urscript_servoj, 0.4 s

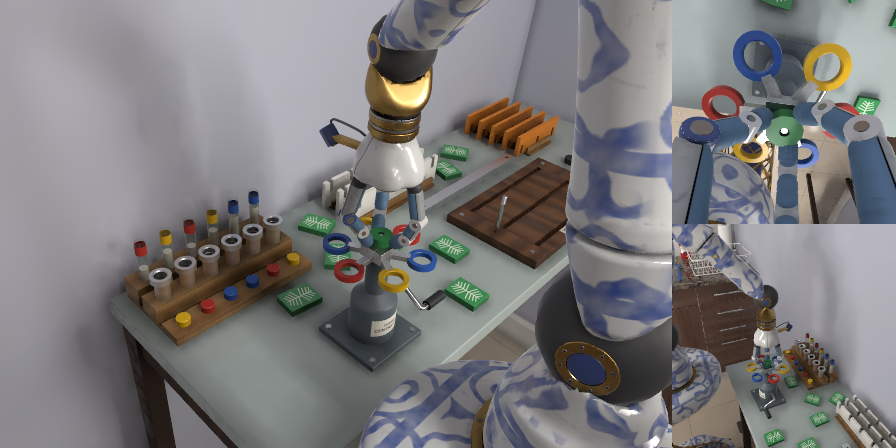R joints -6 8 -25 129 5 44 88, 376 -102 184, 0 0 -100, -36 -93 0, 24, tips 0 -19 146, 19 6 146, -15 13 146. Torso joints 534. Base. Camera -12 408 653, 55 -60 -58, -71 -70 5
servoj([-0.1004, 0.1425, -0.4382, 2.2458, 0.0870, 0.7640, 1.5430])
rq_move(213)
set_thumb([0.000, -0.019, 0.146])
set_index([0.019, 0.006, 0.146])
set_middle([-0.015, 0.013, 0.146])
set_torso([0.534])
set_base([0.000, 0.000, 0.0000])

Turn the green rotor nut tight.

servoj([-0.0937, 0.1465, -0.4325, 2.2423, 0.0880, 0.7673, 1.4967])
rq_move(204)
set_thumb([0.000, -0.022, 0.146])
set_index([0.021, 0.009, 0.146])
set_middle([-0.019, 0.014, 0.147])
set_base([0.000, 0.000, 0.0001])
